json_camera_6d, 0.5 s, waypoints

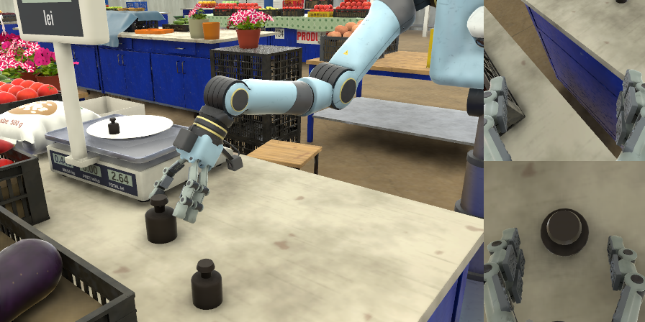R -132 84 815, -46 89 -9, -64 -26 72, 84. L 429 24 486, -84 55 -6, -17 -14 98, 104. Camera 1262, -3 -94 -35
{"right": {"position": [-0.132, 0.084, 0.815], "rotation": [-0.619, -0.386, -0.684, -0.639, -0.259, 0.724], "gripper": 0.084}, "left": {"position": [0.429, 0.024, 0.486], "rotation": [-0.524, -0.826, -0.209, -0.166, -0.142, 0.976], "gripper": 0.104}}

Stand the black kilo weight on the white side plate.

{"right": {"position": [-0.151, 0.113, 0.809], "rotation": [-0.617, -0.390, -0.684, -0.639, -0.260, 0.724], "gripper": 0.084}, "left": {"position": [0.429, 0.024, 0.486], "rotation": [-0.523, -0.827, -0.208, -0.165, -0.142, 0.976], "gripper": 0.104}}
